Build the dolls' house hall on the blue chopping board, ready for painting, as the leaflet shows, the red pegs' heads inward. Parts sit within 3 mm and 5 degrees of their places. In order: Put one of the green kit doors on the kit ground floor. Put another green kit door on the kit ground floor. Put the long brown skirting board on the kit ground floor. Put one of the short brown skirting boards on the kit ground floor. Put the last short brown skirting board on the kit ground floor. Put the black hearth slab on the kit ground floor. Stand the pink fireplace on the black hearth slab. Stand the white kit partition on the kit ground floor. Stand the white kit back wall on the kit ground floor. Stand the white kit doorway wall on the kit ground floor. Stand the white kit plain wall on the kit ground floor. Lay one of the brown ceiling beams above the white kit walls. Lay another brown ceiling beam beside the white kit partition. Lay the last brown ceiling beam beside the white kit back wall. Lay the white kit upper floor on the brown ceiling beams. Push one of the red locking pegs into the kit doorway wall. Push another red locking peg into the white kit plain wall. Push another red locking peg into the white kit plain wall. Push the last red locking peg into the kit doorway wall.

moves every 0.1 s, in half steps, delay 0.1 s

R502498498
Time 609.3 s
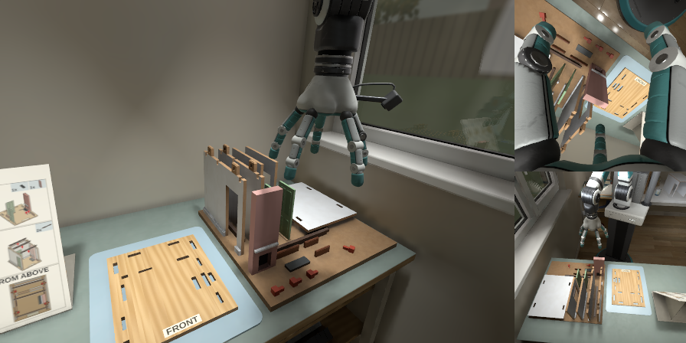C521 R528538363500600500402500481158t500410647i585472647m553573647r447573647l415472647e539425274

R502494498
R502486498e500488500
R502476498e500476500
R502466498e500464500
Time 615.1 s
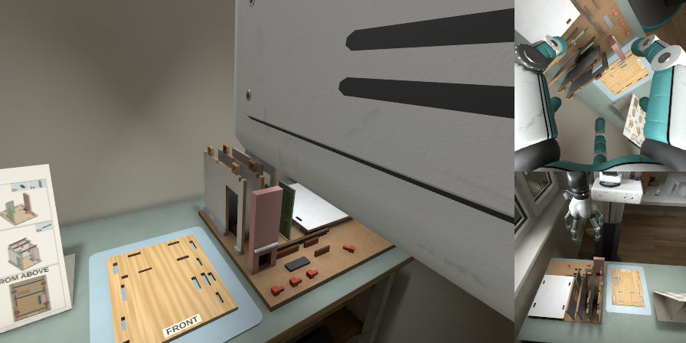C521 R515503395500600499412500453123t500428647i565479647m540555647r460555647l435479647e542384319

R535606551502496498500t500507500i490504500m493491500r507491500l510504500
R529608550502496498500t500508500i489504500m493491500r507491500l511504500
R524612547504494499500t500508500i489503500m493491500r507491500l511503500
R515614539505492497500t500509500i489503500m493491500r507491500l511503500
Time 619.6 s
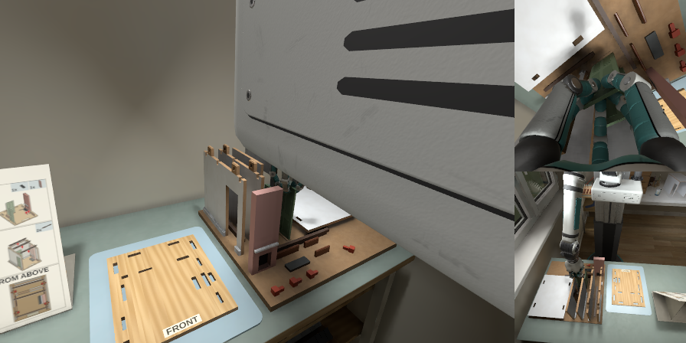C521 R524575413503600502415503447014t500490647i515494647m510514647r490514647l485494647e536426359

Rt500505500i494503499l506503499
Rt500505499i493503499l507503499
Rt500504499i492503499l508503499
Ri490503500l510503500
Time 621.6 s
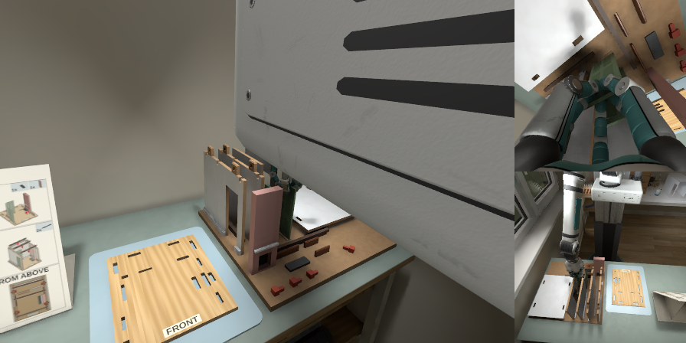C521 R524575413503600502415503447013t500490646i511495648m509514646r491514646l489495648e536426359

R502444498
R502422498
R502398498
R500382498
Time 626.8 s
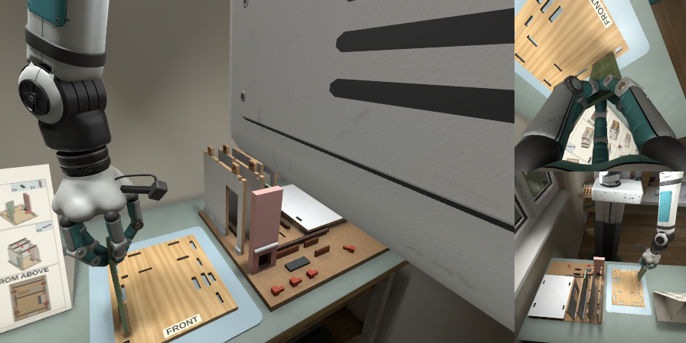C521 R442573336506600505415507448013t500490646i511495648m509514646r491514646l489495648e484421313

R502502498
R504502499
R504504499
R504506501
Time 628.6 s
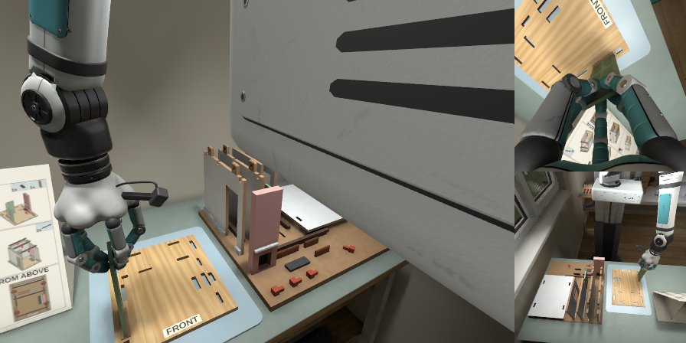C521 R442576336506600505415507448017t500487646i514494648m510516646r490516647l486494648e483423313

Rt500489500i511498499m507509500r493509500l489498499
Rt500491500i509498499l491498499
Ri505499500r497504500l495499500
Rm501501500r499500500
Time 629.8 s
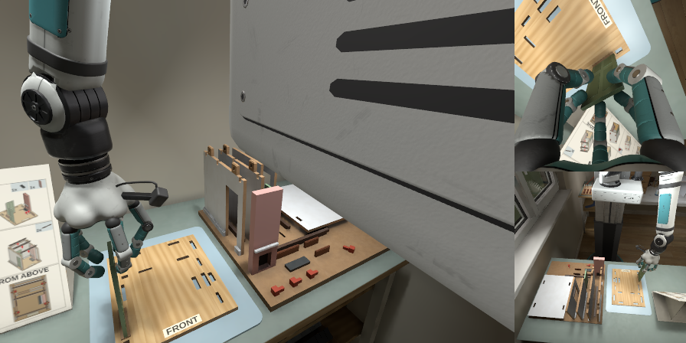C521 R442576336506600505415507448041t500472646i526491647m517523646r483523646l474491647e483423313

R502458500
R506430501
R511408506498500500500
R520392522
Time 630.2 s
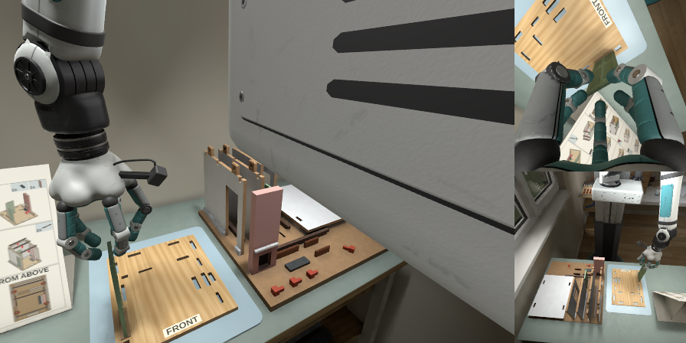C521 R442565336505600504415507447041t500472646i526491647m517523646r484523646l474491647e486417312

R535390539498500502500
R555406563
R570428582498500502500
R582454597497500504500
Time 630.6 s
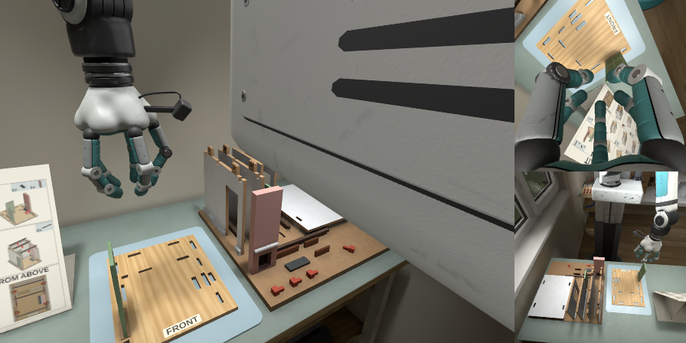C521 R453542350504600503415505447041t500472646i526491647m517523646r484523646l474491647e504399314

R587472602
R593484601497500504500
R595488599497500506500
R600494598497500506500
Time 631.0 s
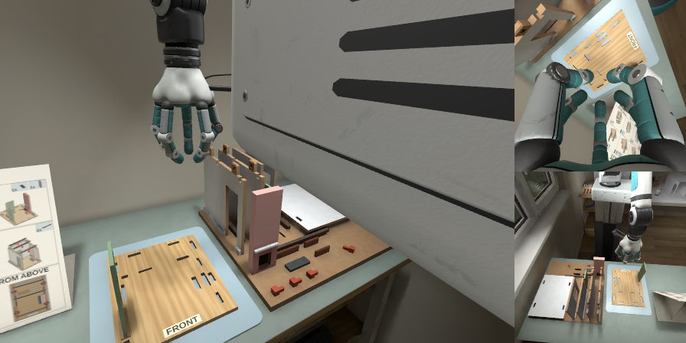C521 R469538369501600500415501447041t500472646i526491647m517523646r484523646l474491647e513396321

R602498595497500506500
R605506589497500506500
R608512583497500507500
R607524579497500507500
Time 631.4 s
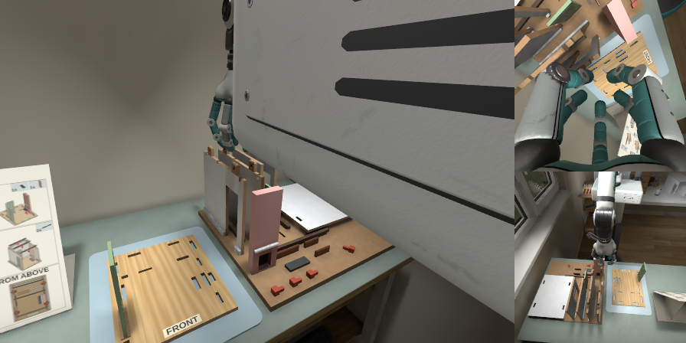C521 R491539390496600497415495447041t500472646i526491647m517523646r484523646l474491647e524398332

R602540572497500507500
R583564556497500506500
R562582540499500504500
R534594523500500502500
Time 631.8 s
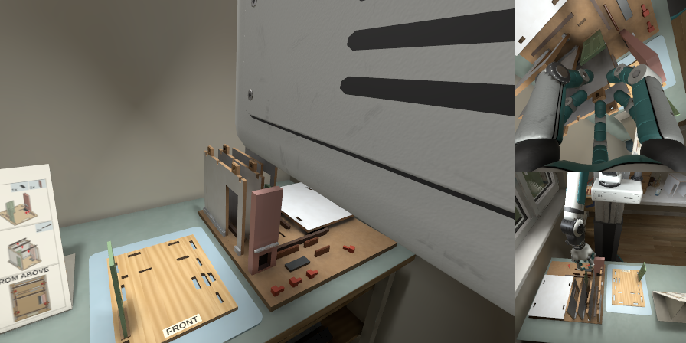C521 R512552406490599493416488448041t500472646i526491647m517523646r484523646l474491647e536410349

R515594509
R504574501
R503546496
R501520496
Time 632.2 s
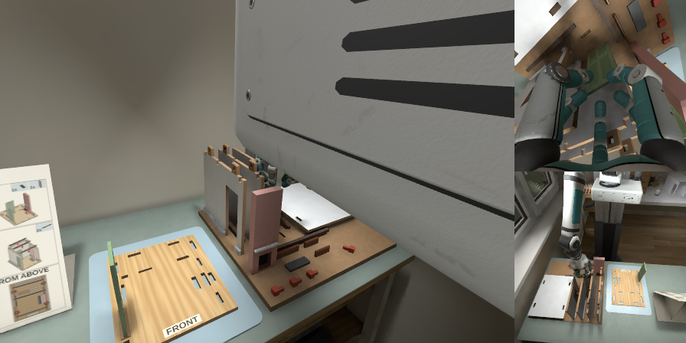C521 R514569407490599493416487448041t500472646i526491647m517523646r484523646l474491647e535422356

hold
hold
R502498498
R502500498
R502510500
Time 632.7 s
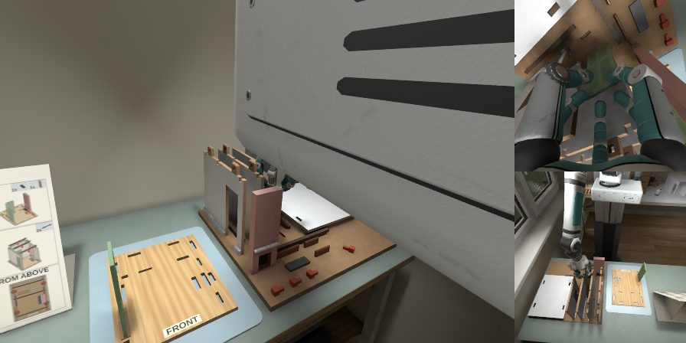C521 R514570407490599493416488448041t500472646i526491647m517523646r484523646l474491647e535422356

R500520500
R500524498
R500522498
R500514498
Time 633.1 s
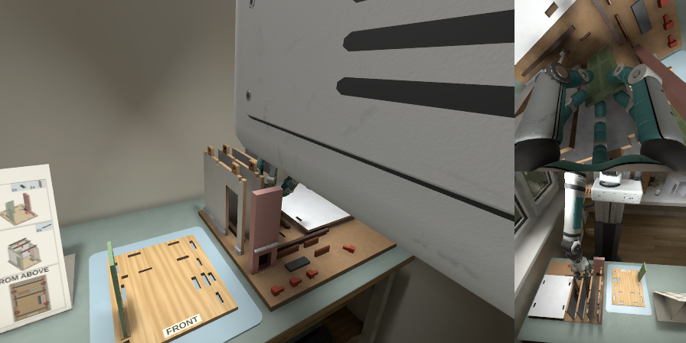C521 R514574407490599493416488448041t500472646i526491647m517523646r484523646l474491647e534425358

hold
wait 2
Rt500503500i497501500m498498500r502497500l503501500
Rt500504500i495501500m498497500r503496500l505502500
Rt500504500i495502500m497497500
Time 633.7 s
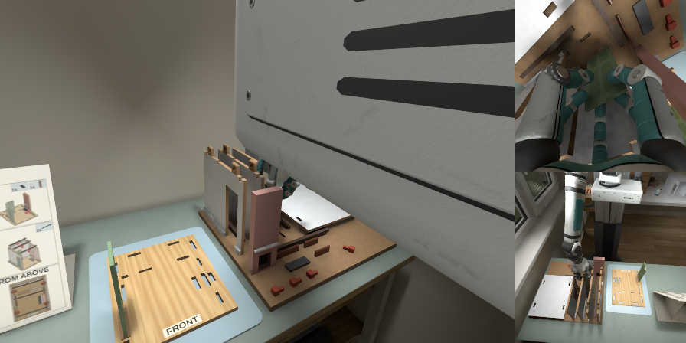C521 R514575407490599493416488448038t500473646i525492647m516522646r484522647l475492647e534427358

Rt500504500i495502500m497496500r503496500l505502500
Rt500504500i495502500r503496500l505501500
Rt500504500i495502500m498496500r503496500l505501500
Rt500504500i495502500m498496500r503496500l505502500
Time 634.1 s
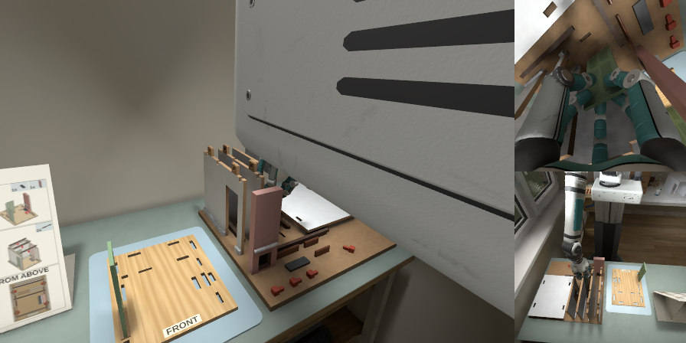C521 R514575407490599493416488448027t500479646i519494647m513518646r488517647l481494647e534427358

Rt500504500i494502500m497496500r503496500l505502500
Rt500504500i494502499m497496500r503495499l505502499
Rt500504500i494502499m498498500r500500499l506502499
Rt500504500i494502499m500500499l506502499
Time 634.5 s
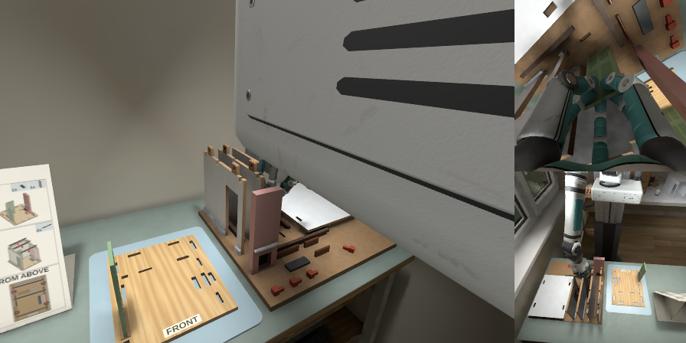C521 R514575407490599493416488448019t500484646i513495647m511515647r490514647l486494647e534427358

Rt500504500i494502499m501500499
Rt500505501i494503500l505503500
Rt500505500i493503502r500499500l505503500
Rt500506499i493503501m500499500l507503501
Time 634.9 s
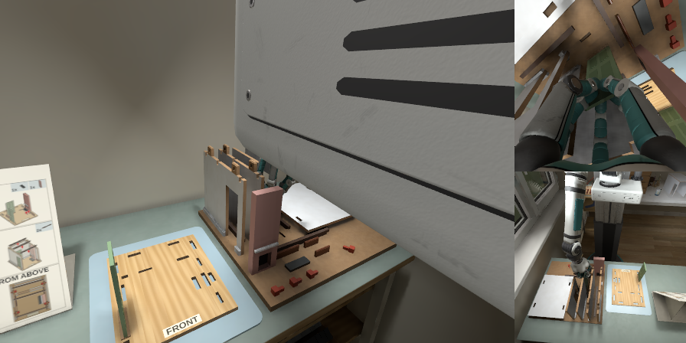C521 R514575407490599493416488448019t500488648i510497649m511517647r489516647l490496648e534427358

Rt500508499l507502501
Rt500505497i491503495m498495498r502495498l508502496
Rt500506496i490503494m497494497r503494497l508502493
Ri491502494
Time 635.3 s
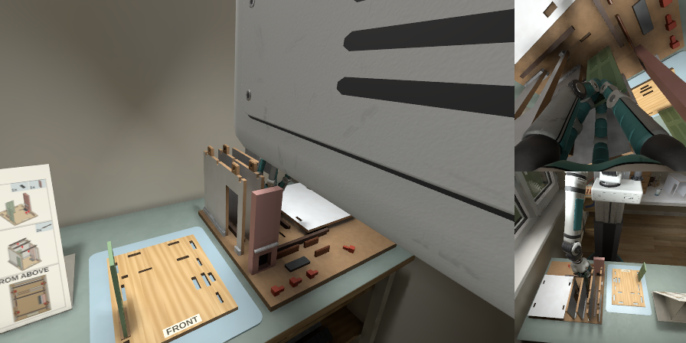C521 R514575407490599493416488448018t500489649i508498651m511517647r489517647l492498650e534427358

hold
Rt500505497
Rt500504497i492503496l506502496
hold
Rt500498499
hold
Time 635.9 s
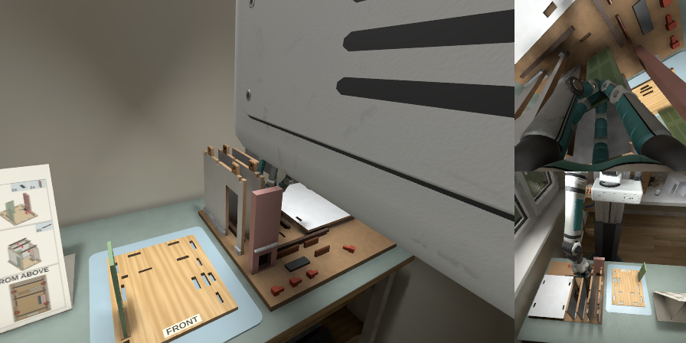C521 R514575407490599493416488448018t500489647i507498650m510517647r490517647l492498648e534427358

Ri492502495l507501496
Rt500501500i492503496
Rl506503497
Ri493504496m499496498l506502496
hold
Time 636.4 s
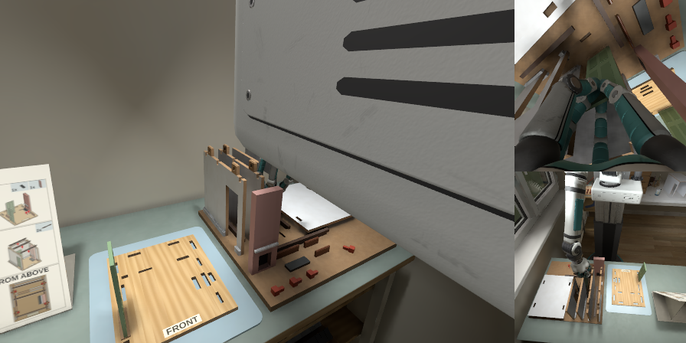C521 R514575407490599493416488448018t500487647i507497650m510516646r490516647l492497647e534427358

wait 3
R502482498
R502464498
R502442500
R502422498
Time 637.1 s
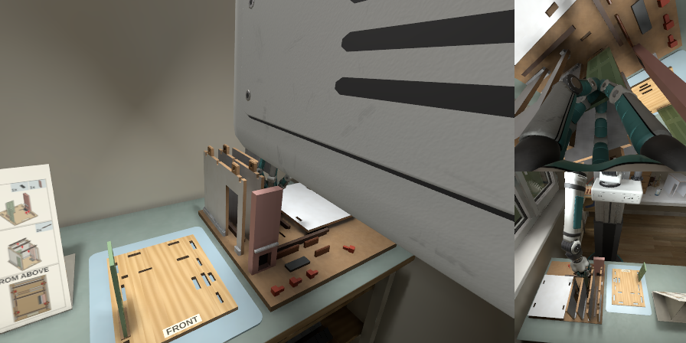C521 R514572407490599494416488448018t500487647i507497649m510516646r490516647l492497647e535424357

R500398498
R500380498
R502370498
R502368498
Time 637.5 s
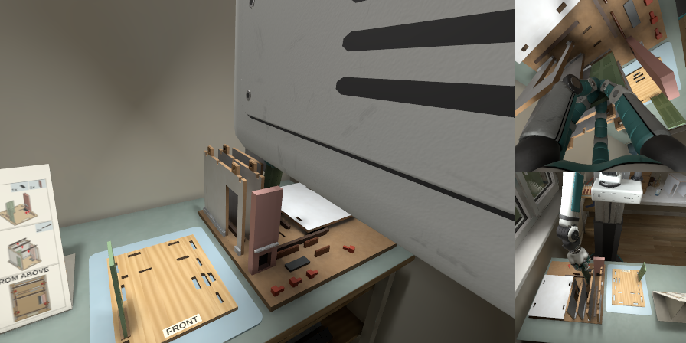C521 R514551407490599494416488448018t500487647i507498649m510516646r490516647l492497647e537409349

R500366498
R498368500
R489380496498504500500
R478396490498510500500
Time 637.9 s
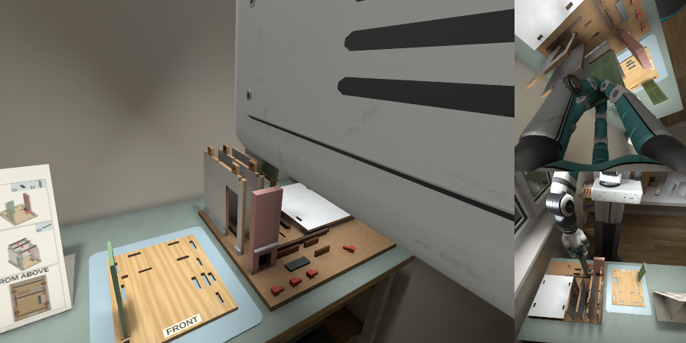C521 R513519407490599494415488448018t500487647i507497649m510516646r490516647l492497647e541392332

R460424484498516498500
R445450479496524497500
R424478471497532495500
R407500464497540495500
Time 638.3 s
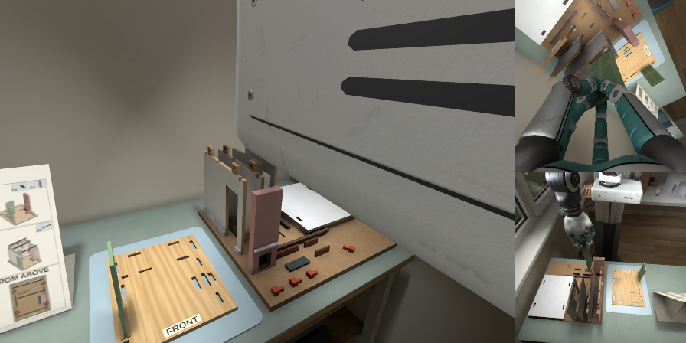C521 R505505404491599494410489459018t500487647i507497649m510516646r490516647l492497647e539389326

R394522460497544495500
R386538456497548493500
R385544454497554493500
R387542450499558494500
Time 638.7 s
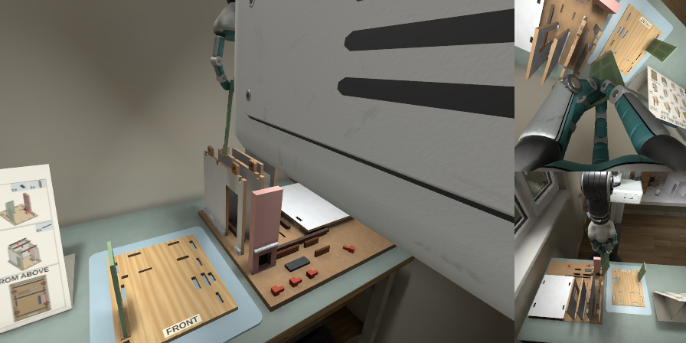C521 R479511394494600495400494495018t500487647i507498649m510516646r490516647l492497647e526392325

R388534444499564494500
R391528439499570494500
R404518437499576494500
R418510438499576494500
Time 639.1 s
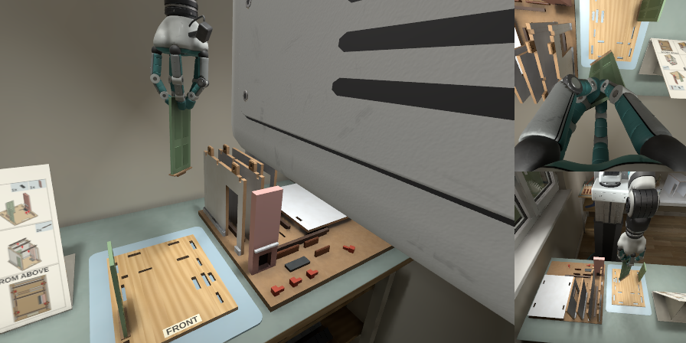C521 R454518382498600496410500543018t500487647i507498649m510516646r490516646l492497647e512398323

R435512447501566494500
R449526456501554496500
R464550467500542498500
R476572477500530498500
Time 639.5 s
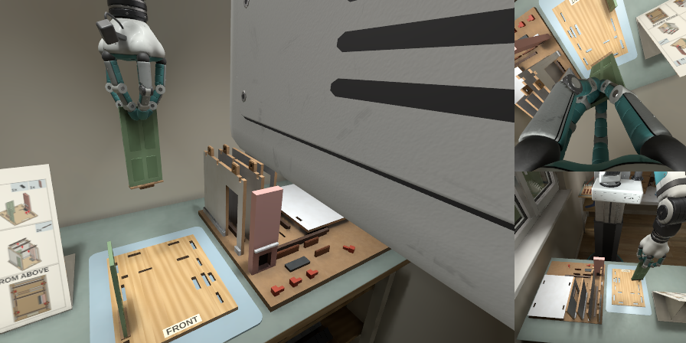C521 R440523371501600497439503579018t500487647i507498649m510516646r490516646l492497647e504403321

R488596486500516498500
R499614496
R502622498
R504620499
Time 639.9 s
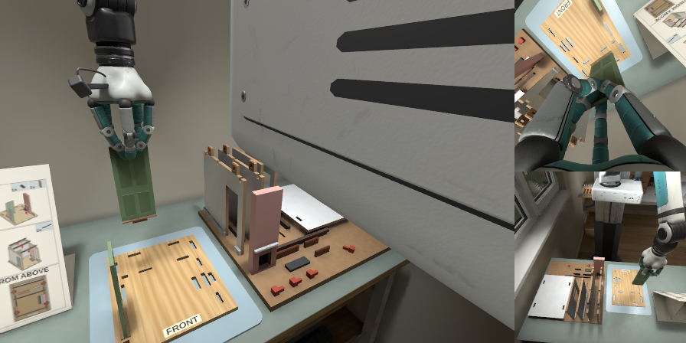C521 R438546369503600497447504585018t500487647i507498649m510516646r490516646l492497647e495416326

R502604498502500502500
R504584499
R502558498
R504536499
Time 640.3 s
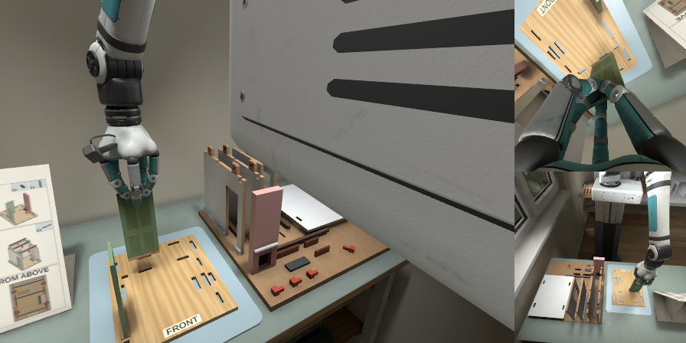C521 R438568368502600497447504585018t500487647i507498649m510516646r490516646l492497647e490429330

R502516498
hold
hold
hold
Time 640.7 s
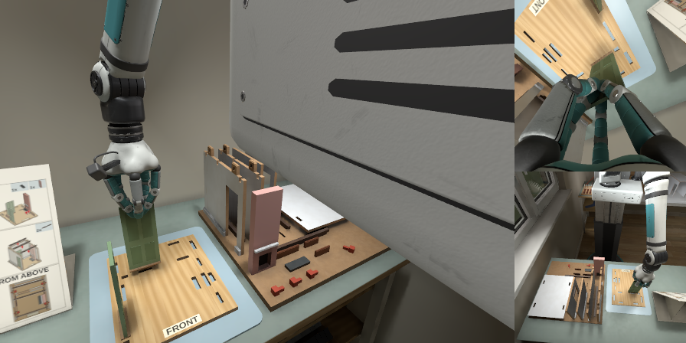C521 R438572368502600497447504585018t500487647i507498649m510516646r490516646l492497647e489431330

hold
hold
R502500498
R503504496
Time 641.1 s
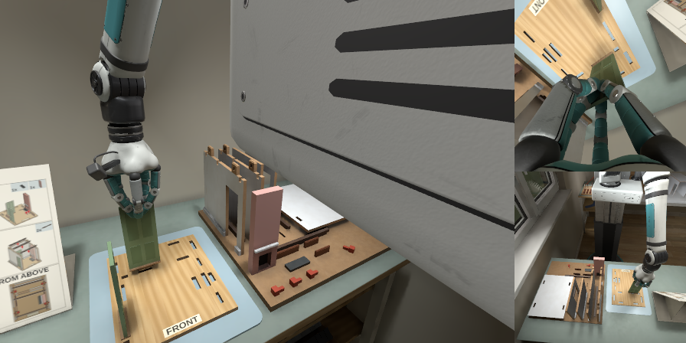C521 R438572368502600497447504585018t500487647i507498649m510516646r490516646l492497647e489431330

R503504496
R502502498
R502500498
R502502498
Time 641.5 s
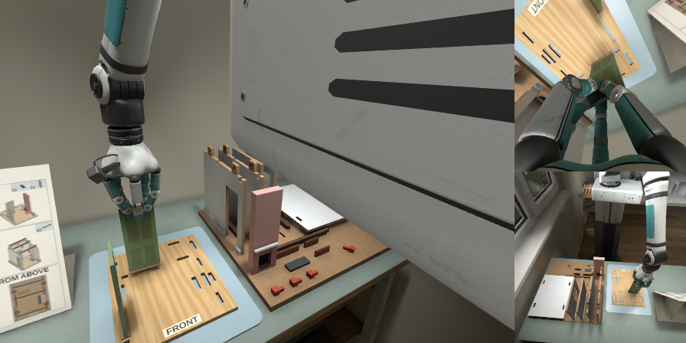C521 R438573368502600497447504585018t500487647i507498649m510516646r490516646l492497647e489432330

R502502498
R504502499
R504504499
R504506499
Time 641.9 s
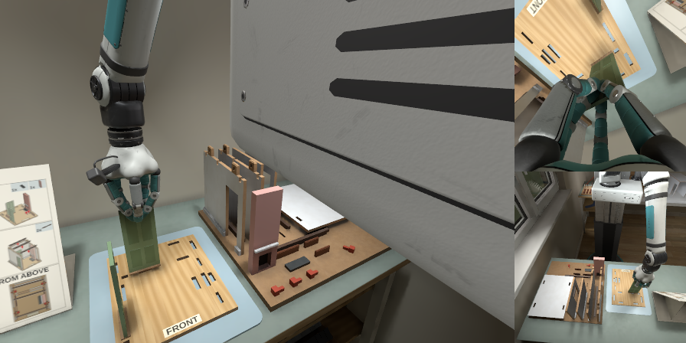C521 R438574368502600497447503585018t500487647i507498649m510516646r490516646l492497647e489432330

R502496498
hold
hold
hold
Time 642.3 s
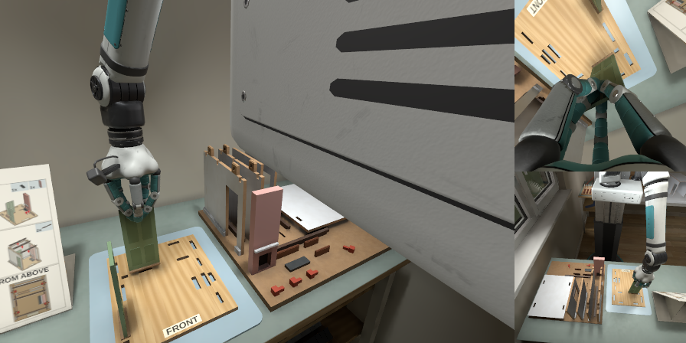C521 R438574368502600497447503585017t500487647i506498649m509516646r491516646l492497647e489432330

hold
hold
R504494501
R504492501
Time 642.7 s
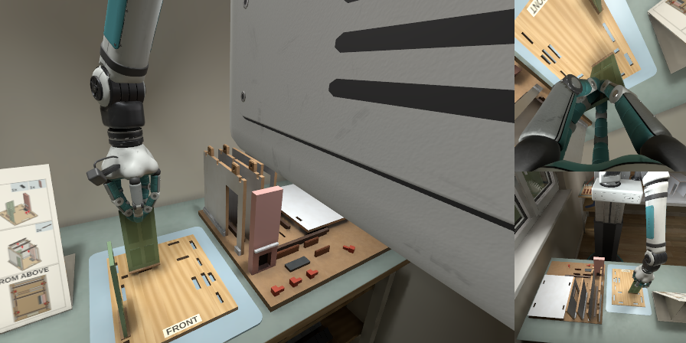C521 R438574368502600497447504585017t500487647i506498649m510516646r491516646l492497647e489432330

hold
hold
R502496500
hold
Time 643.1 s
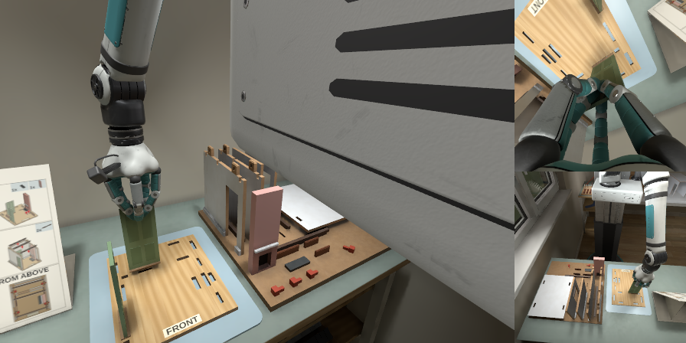C521 R438573368502600497447504585017t500487647i506498649m510516646r491516646l492497647e489432330

hold
hold
R503498496
R505498495
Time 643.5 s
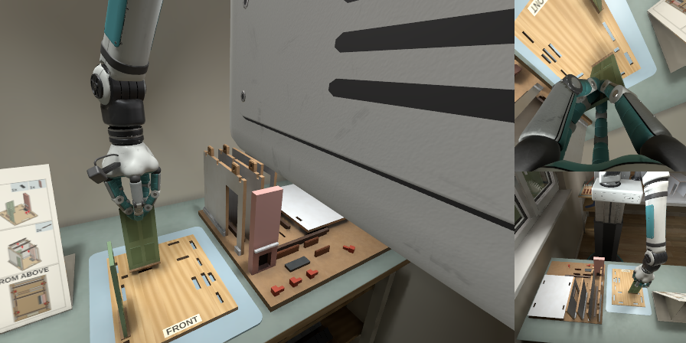C521 R438573368502600497447504585017t500487647i506498649m510516646r491516646l492497647e489432331

R505500495
hold
R502500498
R502502498
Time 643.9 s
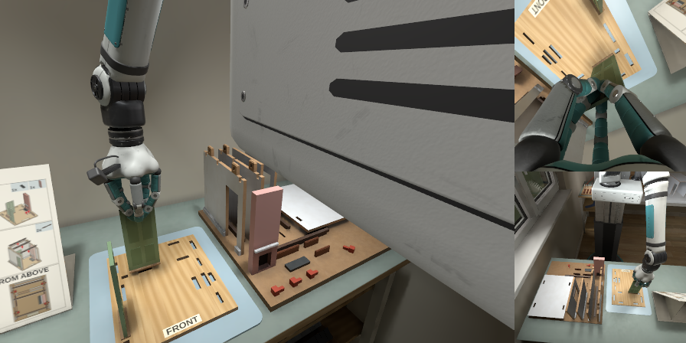C521 R438573368502600497447504585017t500487647i506498649m510516646r491516646l492497647e489432330

R502502498
R502502498
R502504500
R504504499
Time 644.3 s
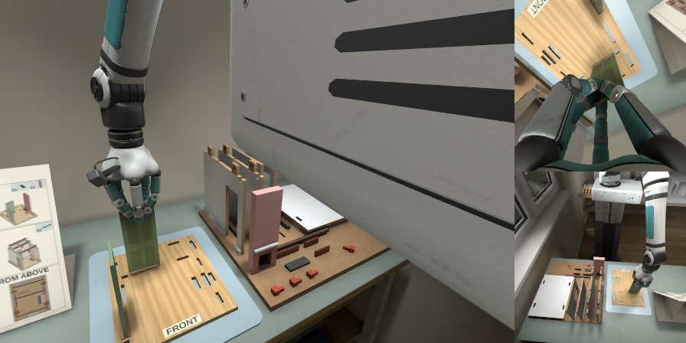C521 R438575367502600497447504585017t500487647i506498649m510516646r491516646l492497647e488433331

R504504499
R502504498
R502502500
hold
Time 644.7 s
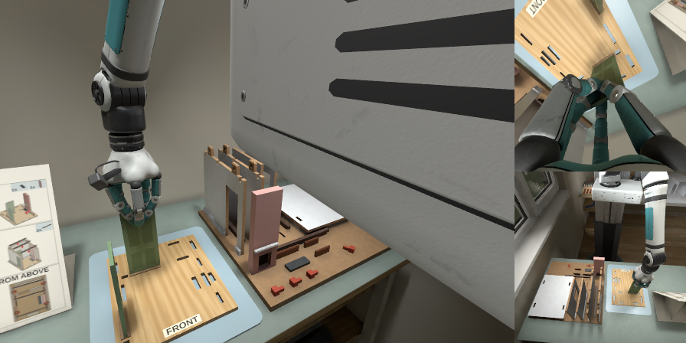C521 R438576367502600497447504585017t500487647i506498649m509516646r491516646l492497647e488434331

hold
R502498498
hold
Rt500501499i497502498m500498499r501498499l503501498
Rt500499500i499500500m500499500r500499500l501500500
Ri501500498m500501500r499500500l499500500
Ri501500498m501501500r499501500
Rt500499500i502500498l499500499
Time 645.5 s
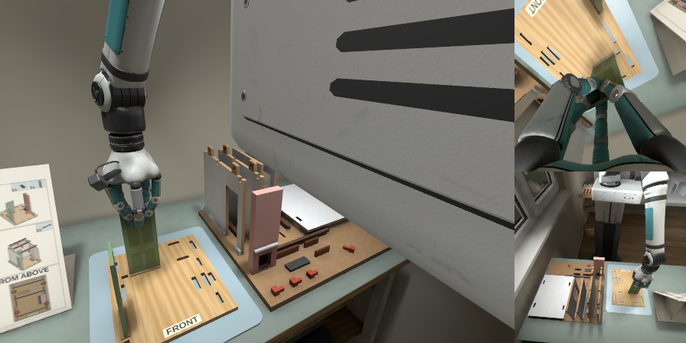C521 R438576368502600497447503585020t500485648i507497649m509517646r491517647l491496647e488434331

Rm502501500r499501500
Rt500495500i505498500m504504500r497504500l495499500
Rt500493499i512496499m507507500r493507499l488496499
Rt500491499i516495499m508508500r492508500l485495500
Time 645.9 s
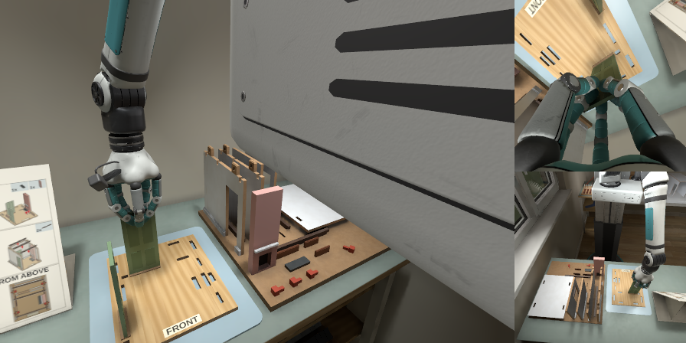C521 R438576368502600497447504585024t500483648i510497647m511519646r489518647l490496647e488434331

Rt500491499i515496499m507508500r493507500l486496500
Rt500494500i509497500m504504501r496504501l492498501
Rr499501500
Rm500499500r500499500
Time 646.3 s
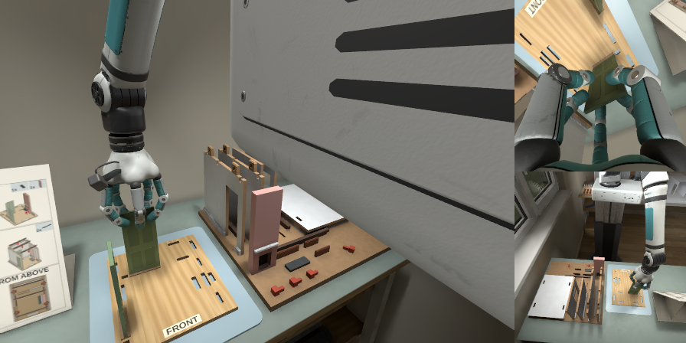C521 R438576368502600497447504585046t500473646i525492646m519527646r481526646l475492646e488434331

Rm499498500r501498500
Rm498498500r501498500
Rm498498500r502497500
Rm498497500
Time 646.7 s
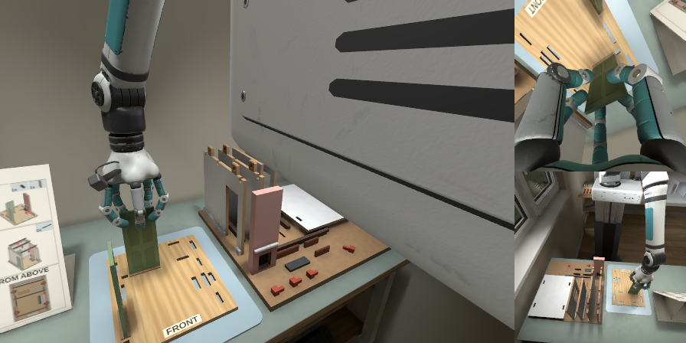C521 R438576368502600497447504585044t500472647i526491646m519526647r482525646l474492647e488434331

hold
Rm499498500
hold
hold
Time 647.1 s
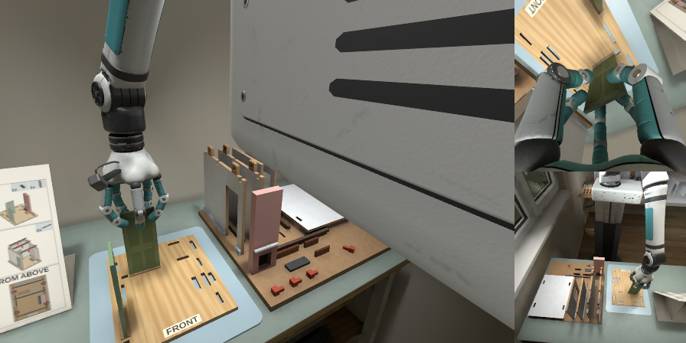C521 R438576368502600497447504585041t500472647i526491646m517523647r483523646l474492647e488434331

R502484498
R504470501
R515462505
R530464512
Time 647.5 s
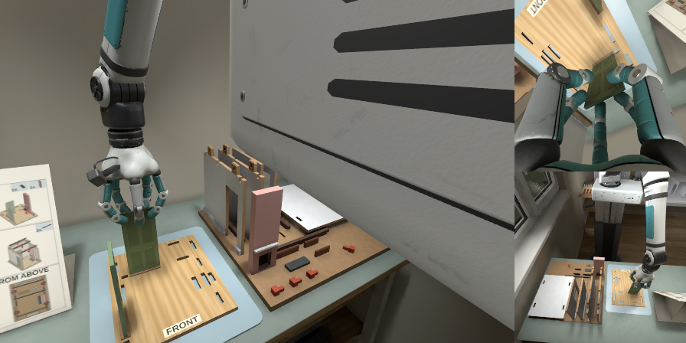C521 R438573368502600497447503585041t500472647i527491646m517523647r483523646l474492647e489431330

R554472524
R575484536
R585502536
R586518530
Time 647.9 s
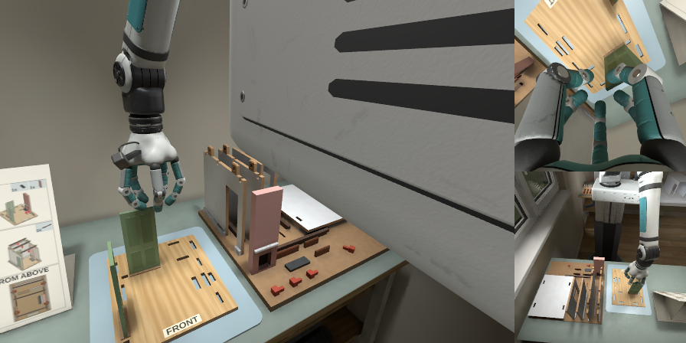C521 R448568373502600497447503585041t500472647i527491646m517523647r483523646l474492647e495424333

R572534518502500500500
R554544506
R535542498
R523532498
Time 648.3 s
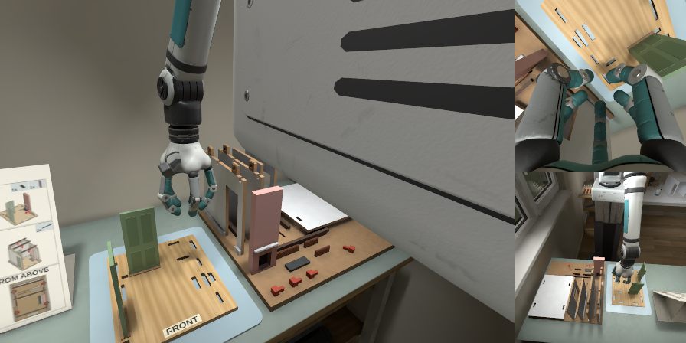C521 R463575378501600498447503585041t500472647i527491646m517523647r483523646l474492647e500426339

R510516500
hold
hold
hold
